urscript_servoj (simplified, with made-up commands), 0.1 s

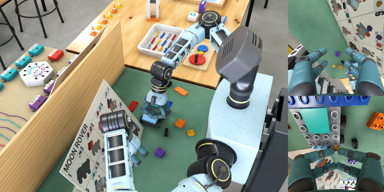R joints 105 54 -113 129 -84 57 73, 369 -95 962, 1 34 -94, -100 4 0, 5, tips 19 -10 110, 19 11 110, -19 6 108, -19 -6 108. L joints 123 70 -104 131 -59 86 41, 332 184 1095, -8 -25 -97, 95 -32 1, 43, tips 19 30 131, 19 -29 131, -19 -30 131, -19 30 131. Torso joints 718. Base. Camera 39 718 1973, 29 -64 -71, -92 -39 -3
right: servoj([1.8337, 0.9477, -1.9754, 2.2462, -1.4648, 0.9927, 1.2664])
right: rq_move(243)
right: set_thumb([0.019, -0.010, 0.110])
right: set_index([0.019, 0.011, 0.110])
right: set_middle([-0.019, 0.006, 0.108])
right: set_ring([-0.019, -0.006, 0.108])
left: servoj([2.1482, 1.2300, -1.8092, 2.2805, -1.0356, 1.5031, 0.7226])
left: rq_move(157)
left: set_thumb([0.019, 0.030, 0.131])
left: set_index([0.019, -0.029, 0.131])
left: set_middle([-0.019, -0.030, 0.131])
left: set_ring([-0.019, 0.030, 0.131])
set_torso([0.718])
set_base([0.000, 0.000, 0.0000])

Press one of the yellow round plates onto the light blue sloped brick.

right: servoj([1.8299, 0.9458, -1.9774, 2.2441, -1.4685, 0.9895, 1.2666])
right: rq_move(255)
right: set_thumb([0.019, -0.006, 0.107])
right: set_index([0.019, 0.004, 0.105])
right: set_middle([-0.019, 0.003, 0.106])
right: set_ring([-0.019, -0.003, 0.105])
left: servoj([2.1478, 1.2289, -1.8093, 2.2789, -1.0355, 1.5030, 0.7221])
left: rq_move(156)
left: set_middle([-0.019, -0.029, 0.131])
left: set_ring([-0.019, 0.031, 0.131])
set_base([0.000, 0.000, -0.0001])
